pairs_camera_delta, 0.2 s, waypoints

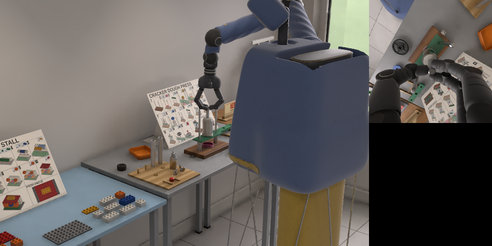R 117 -67 2892, -4 96 29, -99 -7 8, 1, tips 0 -14 158, 15 10 160, -15 8 159. Base. Camera 1815, 0 -95 -32

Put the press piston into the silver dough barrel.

position x=+1 y=+34 z=+11 grip=-1 thumb thumb_x=+0 thumb_y=+5 thumb_z=-3 index index_x=+0 index_y=-5 index_z=-3 middle middle_x=+0 middle_y=-3 middle_z=-2 | base forward=+0 left=+0 turn_left=+0.0
